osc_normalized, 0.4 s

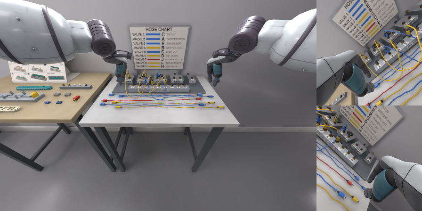R 790 -303 999, 0 -17 -98, 99 11 -2, 9, tips 21 37 153, 23 79 155, 9 54 93. L 810 211 994, 4 17 -98, -100 6 -3, 9, tips 22 -37 153, 24 -79 155, 9 -54 93. Base. Head 0 40. Camera 253 0 1272, 77 0 -64, 0 -100 0

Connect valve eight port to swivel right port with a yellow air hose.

[-0.224, -0.277, -0.381, -0.422, -0.110, -0.096, 0.84, 0.000, 0.000, 0.000, 0.000, 0.000, 0.000, 0.000, 0.000, 0.000, -0.323, 0.089, -0.359, 0.422, -0.038, 0.106, 0.85, 0.000, 0.000, 0.000, 0.000, 0.000, 0.000, 0.000, 0.000, 0.000, 0.000, 0.000, 0.000, 0.000, 0.000]
